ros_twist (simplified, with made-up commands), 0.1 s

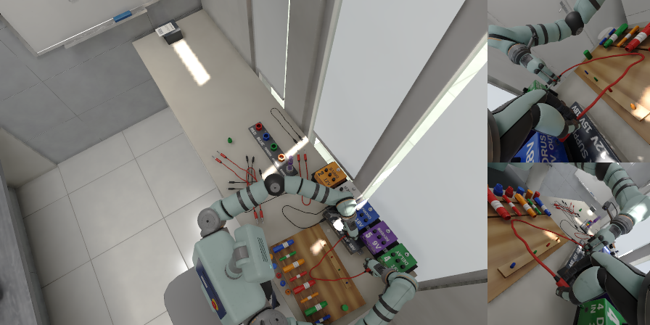R 587 -261 101, -2 0 -100, 0 100 0, 9, tips 14 28 104, 18 50 105, 3 50 104. L 604 -101 98, -1 0 -100, 3 100 0, 2, tips 16 -33 105, 18 -46 106, 4 -49 106. Base. Camera 162 -189 1509, 15 40 -90, 86 -50 -8

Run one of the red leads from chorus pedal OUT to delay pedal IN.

right_twist: {linear: {x: 0.000, y: 0.000, z: 0.000}, angular: {x: 0.00, y: 0.00, z: 0.00}}
right_gripper: {position: 0.000}
right_thumb: {thumb_x: 0.000, thumb_y: 0.000, thumb_z: 0.000}
right_index: {index_x: 0.000, index_y: 0.000, index_z: 0.000}
right_middle: {middle_x: 0.000, middle_y: 0.000, middle_z: 0.000}
left_twist: {linear: {x: 0.048, y: 0.002, z: -0.009}, angular: {x: 0.00, y: 0.00, z: 0.00}}
left_gripper: {position: 0.000}
left_thumb: {thumb_x: 0.000, thumb_y: 0.000, thumb_z: 0.000}
left_index: {index_x: 0.000, index_y: 0.000, index_z: 0.000}
left_middle: {middle_x: 0.000, middle_y: 0.000, middle_z: 0.000}
cmd_vel: {linear: {x: 0.000, y: 0.000}, angular: {z: 0.00}}
